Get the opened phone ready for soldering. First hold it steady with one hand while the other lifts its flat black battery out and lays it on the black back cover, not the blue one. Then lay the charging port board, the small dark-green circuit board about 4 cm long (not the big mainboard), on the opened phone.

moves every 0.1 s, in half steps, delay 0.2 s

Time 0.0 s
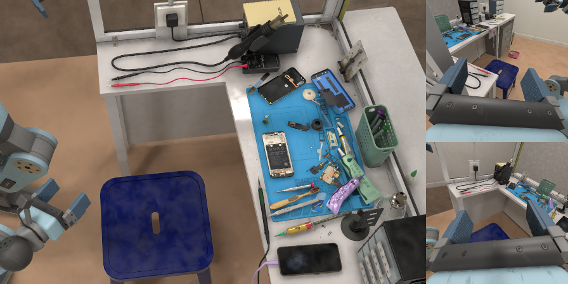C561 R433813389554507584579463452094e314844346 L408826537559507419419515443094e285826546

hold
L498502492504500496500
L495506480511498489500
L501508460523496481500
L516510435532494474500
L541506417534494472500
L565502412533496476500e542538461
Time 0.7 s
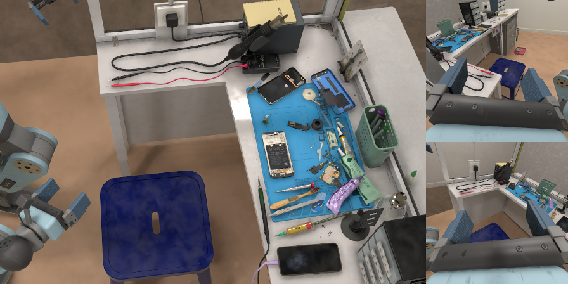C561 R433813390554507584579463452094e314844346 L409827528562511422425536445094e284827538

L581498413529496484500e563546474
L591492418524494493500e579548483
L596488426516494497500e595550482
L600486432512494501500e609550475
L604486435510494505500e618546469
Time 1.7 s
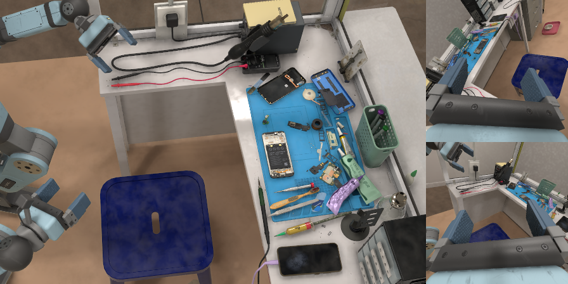C561 R433813389554507584579463452094e314844346 L460822487570529435433557453094e336849517

L613480453495490514500
L613480455495490516500
L614478457493490518500
L614478459491488521500
L616478463491486521500
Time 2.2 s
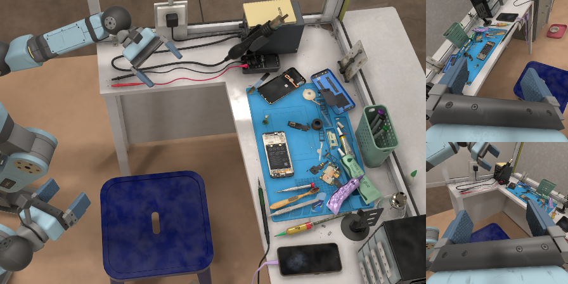C561 R433813389554507584579463452094e314844346 L491816473571537440430546446094e370845501

L616476465489486521500
L616476467487486521500e606440463
L616476469487484523500e604432469
L616476471485484523500
L616476471483482523500
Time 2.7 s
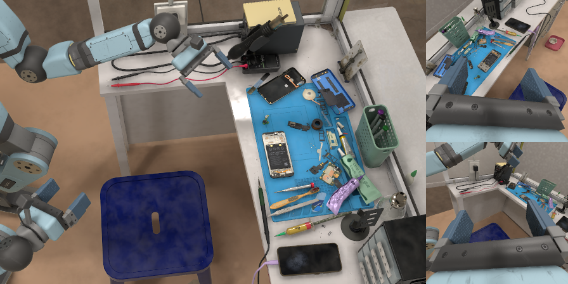C561 R433813389554507584579463452094e314844346 L523809462570545445430526433094e400829489

L617476475484480525500
L617474477482480525500
L609474481481480523500
L597478486483480523500
L574482491487484519500
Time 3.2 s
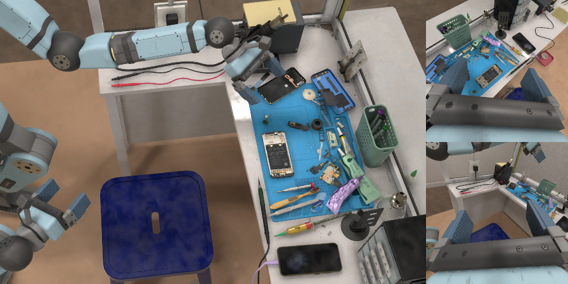C561 R433813389554507584579463452094e314844346 L555802454568552449440500420094e426801483

L550488497489488513500
L528494498493492508500
hold
hold
hold
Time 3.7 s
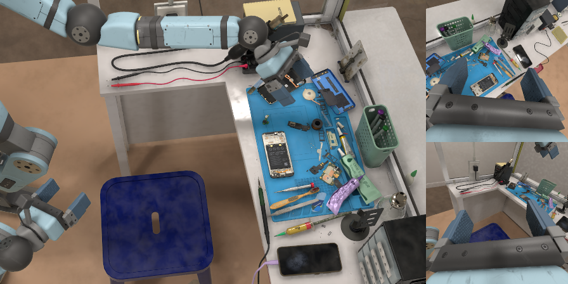C561 R433813389554507584579463452094e314844346 L567798452567556451448488415094e437783485

hold
R500502500 L500504500
R500510500e500510500 L500510500e500512504
R500520500e500520500 L500520502e500522504
R500526500e500528500 L500528500e500530502
R500534500e500534500 L500534498e500536500
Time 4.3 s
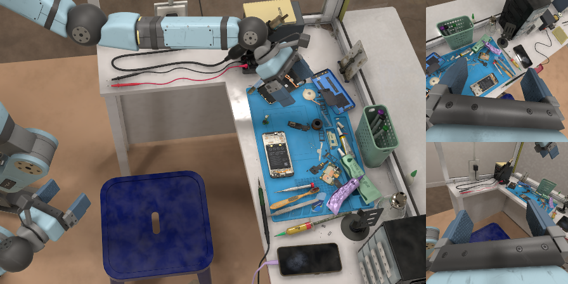C561 R433815389554507584579463452094e314846346 L567801452567556451448488415094e437786486

R500542500e498540500 L500544500e500540500
R500550500e498542502 L500550500e500542500
R500548500e498542502 L500548500e500542500
R500544500e500540500 L500544500e500542500
R500540500e500540500 L500540500e500540500
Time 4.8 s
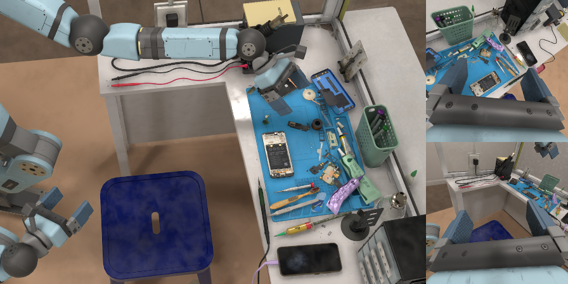C561 R433828390554507584579463452094e313857346 L567813452567556451448488415094e437797486

R500540500e500540500 L500540500e500540500
R500538500e502540500 L500538500e500540500
R500540500e502540498 L500538500e500540500
R500540500e500540500 L500540500e500540500
R500540500e500540500 L500540500e500540500
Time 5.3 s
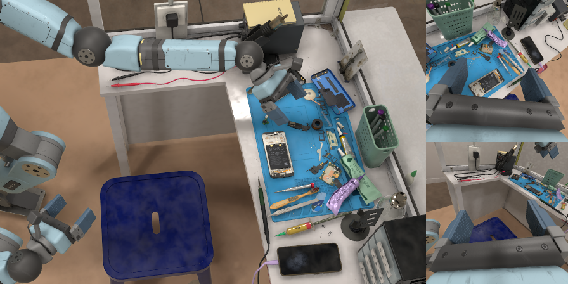C561 R433839390554507584579463452094e313868346 L567825452567556451448488415094e437808486

R500540500e500540500 L500542500e500540500
R500540500e502540500 L500540500e500540500
R500538500e502540500 L500536500e500540500
R500538500e502540500 L500538500e500540500
R500540500e500540500 L500542500e500540500
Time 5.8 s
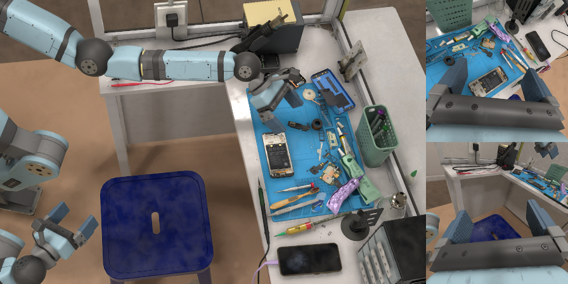C561 R433850390554507584579463452094e313879346 L567836452567556451448488415094e437820486

R500542500e500540500 L500542500e500540500
R500542500e500540500 L500540500e500540500
R500540500e500540500 L500540500e500540500
R500538500e502540500 L500538500e500540500
R500538500e502540498 L500538500e500540500
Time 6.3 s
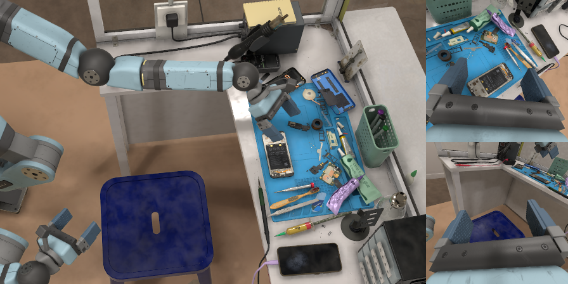C561 R433862390554507584579463452094e313891346 L567847452567556451448488415094e437831486

R500540500e500540500 L500540500e500540500
R500540500e500540500 L500540500e500540500
R500540500e500540500 L500540500e500540500
R500536500e502540498 L500536500e500540500
R500528500e504540498 L500530500e500538500
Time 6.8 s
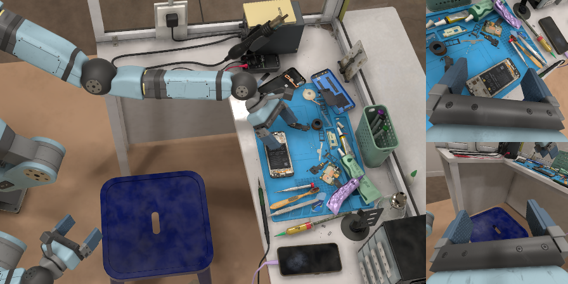C561 R433873390554507584579463452094e313902346 L567858452567556451448488415094e437842486

R500520500e504530498 L500520500e500528500
R500512500e502514500 L500510500e500514500
R500504500
hold
hold
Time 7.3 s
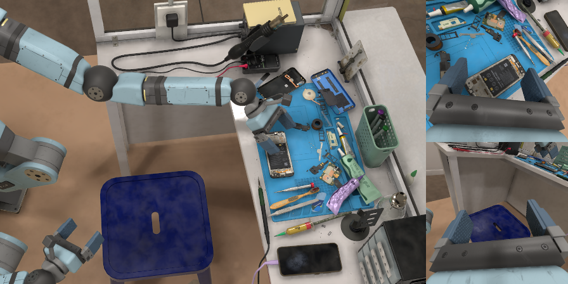C561 R433877390554507584579463452094e314908346 L567863452567556451448488415094e437848486

hold
hold
L510514497
L520526495
L518532495
L510532497
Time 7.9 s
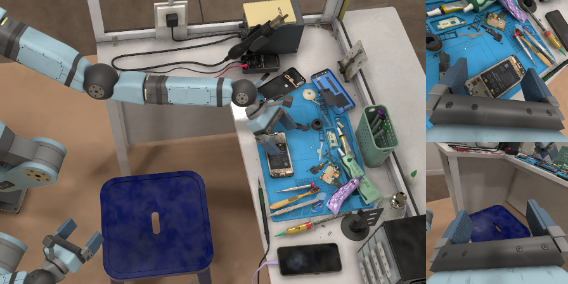C561 R433877390554507584579463452094e314908346 L569866451567556451448488415094e439845488

L504528498
L500524498
L490516499502506500500
L478506499504514502500
L470502498504520502500
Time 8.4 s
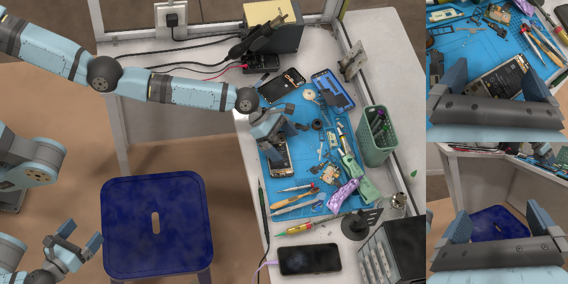C561 R433877390554507584579463452094e314908346 L570873451566556450447488416094e440843489

L468502498504522502500
L468504498504522504500
L468502498504520504500
L468502498504520502500
L468502500504522502500
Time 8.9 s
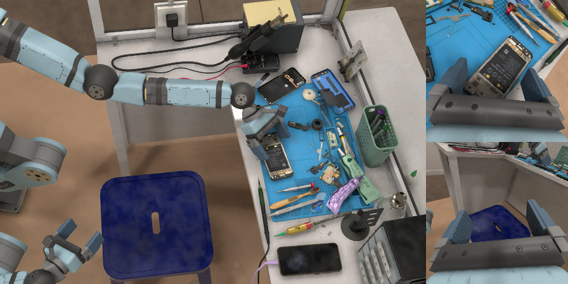C561 R433877390554507584579463452094e314908346 L561873450554560441431490428094e436851488

L466502500504522504500
L468500500504522504500
L470502498504520502500
L476500500502516502500
L486500499502510502500
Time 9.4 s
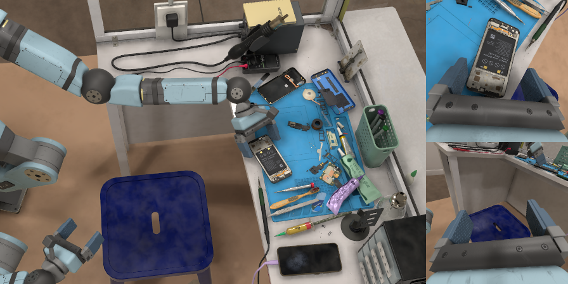C561 R433877390554507584579463452094e314908346 L552874450540563434418492443094e434856488

hold
L500502500500500500500
hold
hold
hold
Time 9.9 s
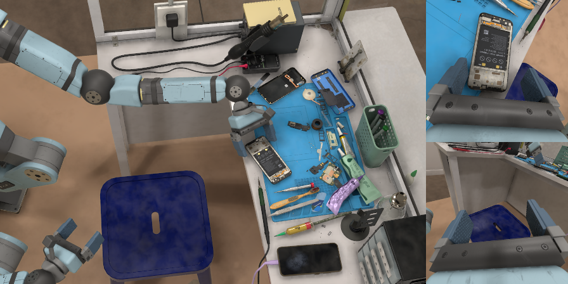C561 R433878390554507584579463452094e314908346 L550874450537564433416492446094e434857488

L508500496502500498500
L515502489504500494500
L521504485504500494500
L521504485504500494500
L519504487504500494500
L515504487502500494500
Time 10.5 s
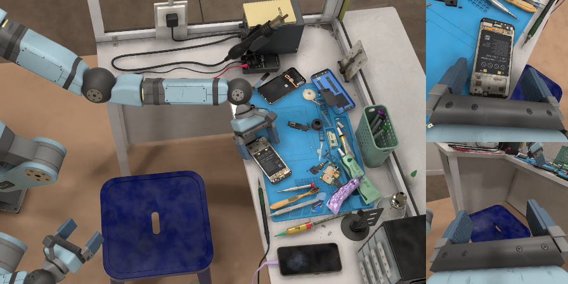C561 R433878390554507584579463452094e314908346 L553874447539564434416496446094e436852489

L510502493
hold
L500500500
L500500498500502500474
hold
